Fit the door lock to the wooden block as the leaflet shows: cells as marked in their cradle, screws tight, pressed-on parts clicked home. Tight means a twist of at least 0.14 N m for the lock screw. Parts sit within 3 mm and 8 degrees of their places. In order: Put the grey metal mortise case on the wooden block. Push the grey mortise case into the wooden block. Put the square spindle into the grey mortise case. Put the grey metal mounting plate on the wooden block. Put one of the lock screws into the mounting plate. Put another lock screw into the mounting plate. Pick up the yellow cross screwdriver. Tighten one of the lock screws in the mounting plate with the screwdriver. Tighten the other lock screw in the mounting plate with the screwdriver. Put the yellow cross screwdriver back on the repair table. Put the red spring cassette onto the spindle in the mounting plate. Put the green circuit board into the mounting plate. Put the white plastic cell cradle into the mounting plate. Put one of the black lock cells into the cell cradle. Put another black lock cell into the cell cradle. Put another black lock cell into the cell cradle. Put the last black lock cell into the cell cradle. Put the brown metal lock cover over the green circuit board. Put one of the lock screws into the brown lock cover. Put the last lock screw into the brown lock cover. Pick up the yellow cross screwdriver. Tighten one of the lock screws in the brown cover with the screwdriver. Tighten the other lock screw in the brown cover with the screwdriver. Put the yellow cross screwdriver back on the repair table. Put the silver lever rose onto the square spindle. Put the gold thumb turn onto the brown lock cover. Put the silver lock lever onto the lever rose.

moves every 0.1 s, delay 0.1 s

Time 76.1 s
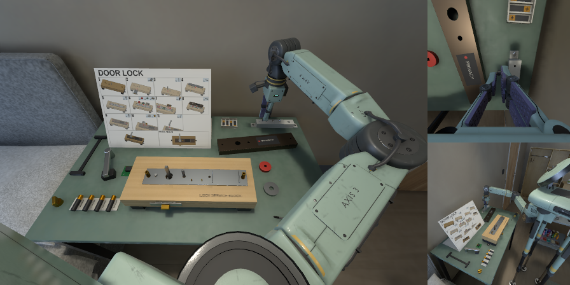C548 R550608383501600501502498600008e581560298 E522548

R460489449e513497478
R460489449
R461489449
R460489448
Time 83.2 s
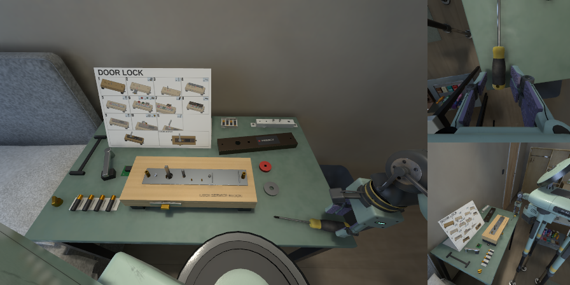C548 R584620288500600500520500598046e582566198 E522548

R500521500
R500512500
hold
hold
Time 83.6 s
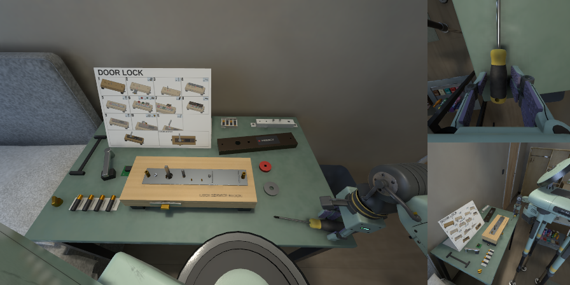C548 R584628288500600500520500598046e582569198 E522548

R500500500500500499460
R500500500500500499460
R500500500500500500460
R500500500500500500460
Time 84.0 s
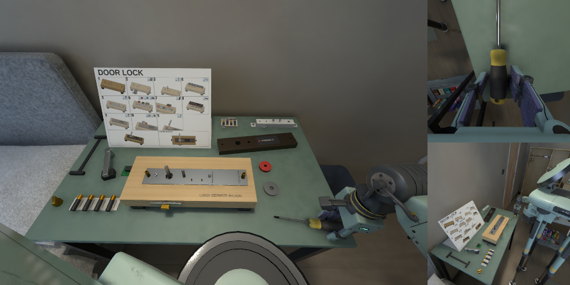C548 R584628288500600500520500598033e582569198 E522548

hold
hold
R500500500
hold
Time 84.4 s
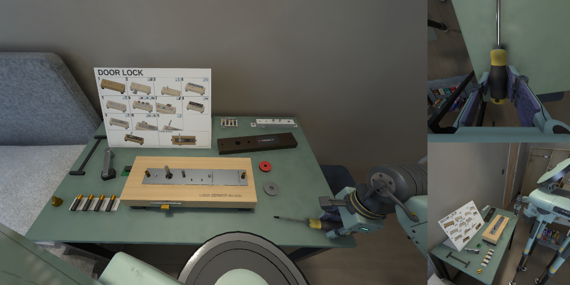C548 R584628288501600500520500598032e582569198 E522548

hold
hold
R499490501500499499500
R496478504500499497500
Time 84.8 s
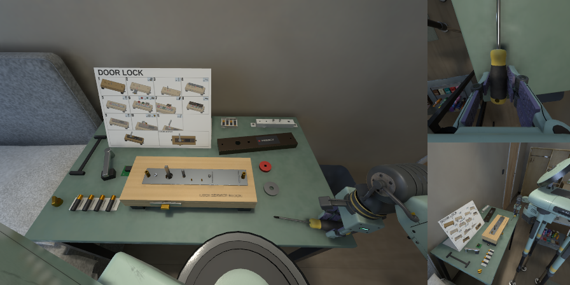C548 R584626288501600500519500598032e582568198 E522548

R490464511500497493500
R483455519499495488500
R478453525498493484500
R476454528498493482500
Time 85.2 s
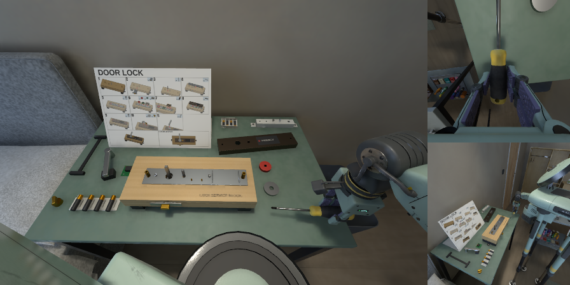C548 R577608295519598499512499599032e585553208 E522548

R476459527498493482500
R478468524498493483500e504468548
R485487517498495489500e508491539
R493506508499498495500e508505522
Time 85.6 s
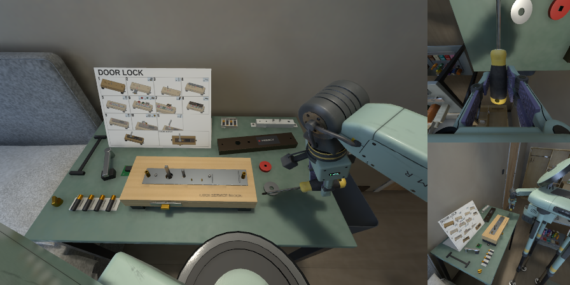C548 R568595305541591499503500600032e587539227 E522548

R499509502
hold
hold
R494499500
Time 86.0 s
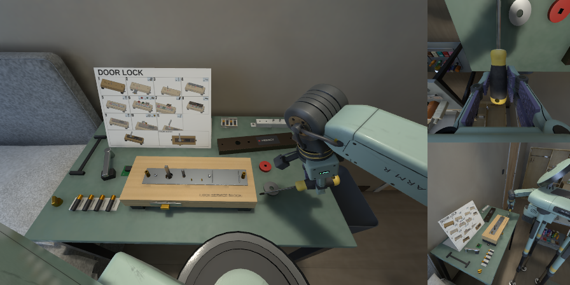C548 R568598306543590499502500600032e588541229 E522548

R488497501500500502500
R484489501500500505500
R482481500500501508500
R478477500500500510500
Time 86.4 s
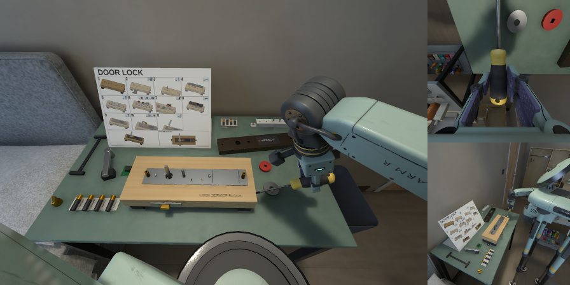C548 R560592306535593499503500600032e588539231 E522548

R477476501500500511500
R474478501500500512500
R472480501500501512500
R471483501500500511500
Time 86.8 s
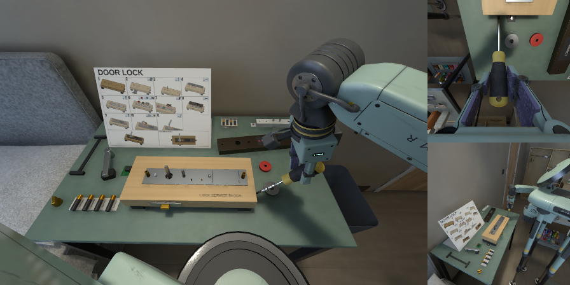C548 R551583307523597499503500600031e587537233 E522548

R469486501500500512500
R468490501501500512500
R468492501501500512500
R472495500500500510500
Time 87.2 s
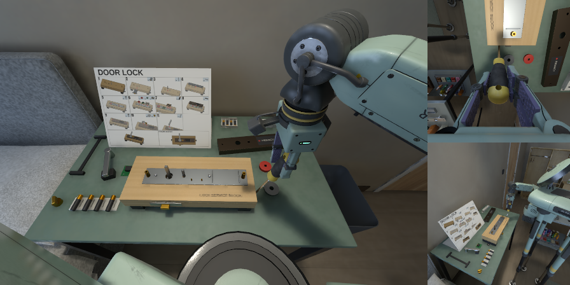C548 R537578307507600500502499600032e588537238 E522548

R478497500500500508500
R488499500500500506500
R496500500
hold
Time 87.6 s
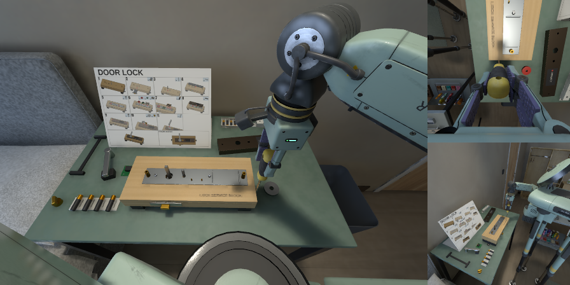C548 R531578307500600500503500600031e588537240 E522548

hold
R503494500
R504485501500499502500e497496498
R500474502500492501500
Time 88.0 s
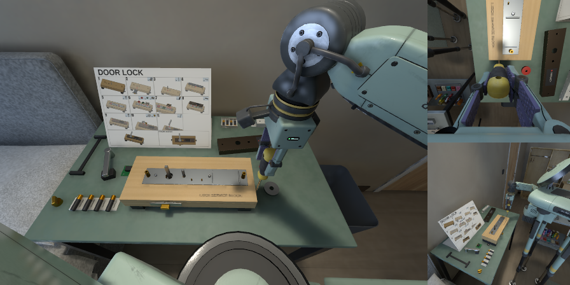C548 R532575307498600500502500600031e588537239 E522548

R492467503500483499500
R483471505500471499500
R477479507500461500500
R474486508500457500500e499504548
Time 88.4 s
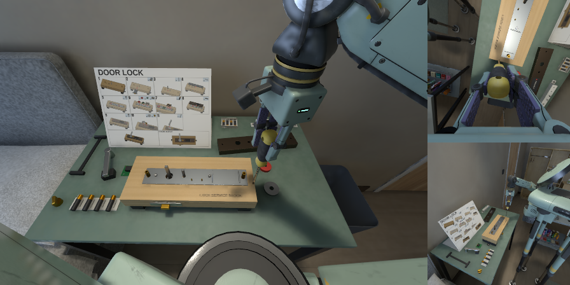C548 R524562310499600500454499589031e588536252 E522548

R474489509501456500500e495505549
R474490509501455500500e493507550
R475492508501456500500e489498537
R474493508501455500500e487497535
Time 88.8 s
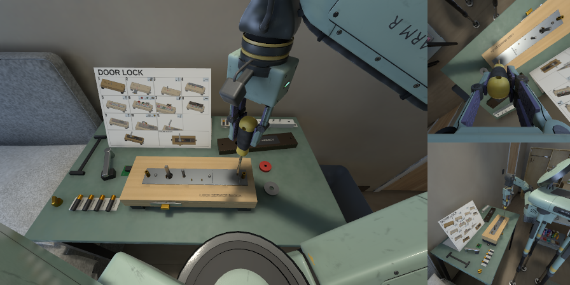C548 R514558313499600501413499549031e585537271 E522548

R473495508501455500500e486501538
R474499508500456500500e485500534
R475503508500457500500e485501531
R477511507501462501500e488501522
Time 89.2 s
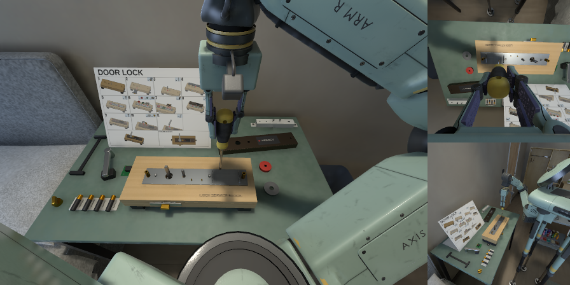C548 R503557316499600500401499484031e579537287 E522548

R481518506501468501500e493507518
R490520503501481500500
R496517501500493501500
R500509500
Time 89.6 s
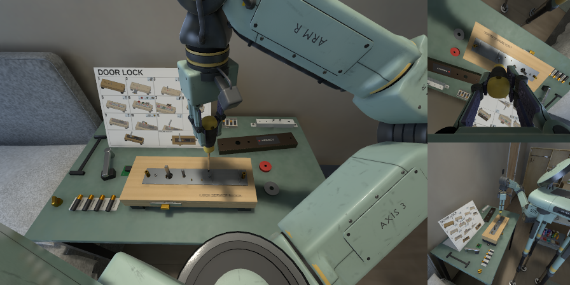C548 R498565318498600501411499454031e577541292 E522548

R500502500500500500500
R500500500
hold
hold
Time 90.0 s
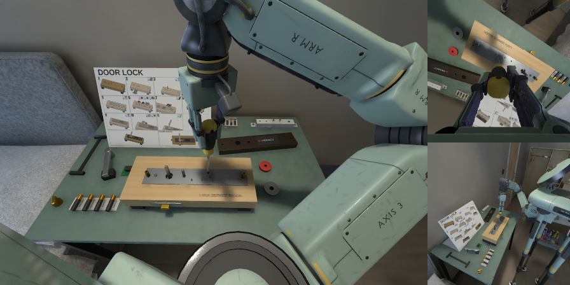C548 R498566318498600501411499454031e578541293 E522548

R501500500500500499500
hold
R500502500500500499500
R500505500
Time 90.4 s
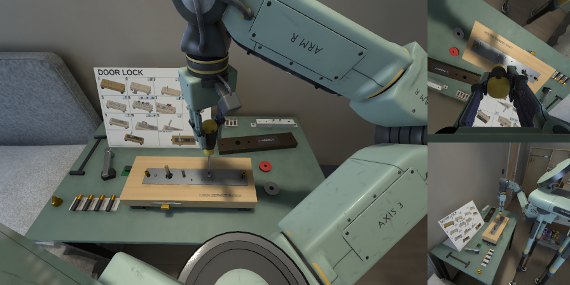C548 R498566318500600501411500454031e577541293 E522548

R500506500
R500505500
R500500500
hold
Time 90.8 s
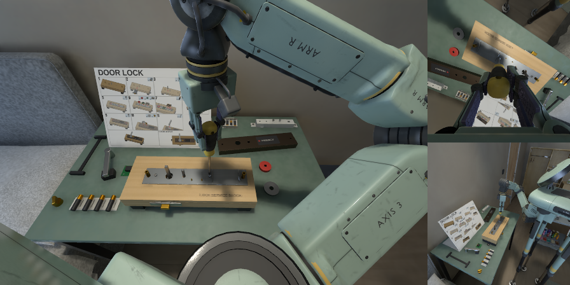C548 R498567318500600501411500454031e577541293 E522548

hold
hold
hold
hold
R500501500499524500500
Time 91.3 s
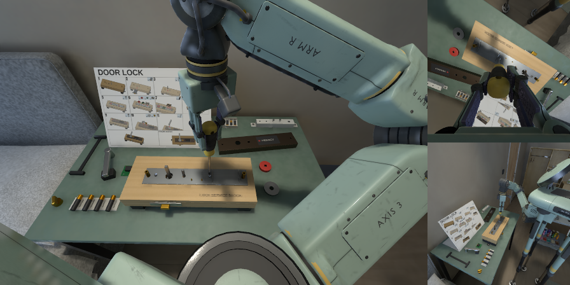C548 R498567318500600501411500454031e577541293 E522548

R500503499499547500500e501469469
R500503499500557499500e500469468
R500502499501557500500e498482481
R500500500501556500500e499495495
